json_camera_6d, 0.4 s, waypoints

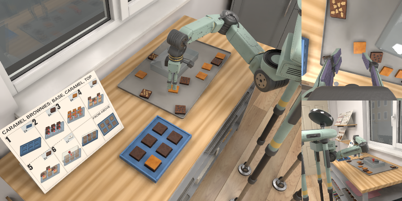R 112 -93 1296, 0 67 74, 28 -71 65, 60. Base. Camera 989, 0 -67 -74
{"arm": {"position": [0.112, -0.093, 1.296], "rotation": [-0.961, -0.206, 0.185, 0.277, -0.710, 0.647], "gripper": 0.060}, "base": [0.000, 0.000, 0.000]}

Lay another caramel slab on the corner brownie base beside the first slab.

{"arm": {"position": [0.120, -0.103, 1.331], "rotation": [-0.968, -0.186, 0.169, 0.252, -0.718, 0.649], "gripper": 0.060}, "base": [0.000, 0.000, 0.000]}
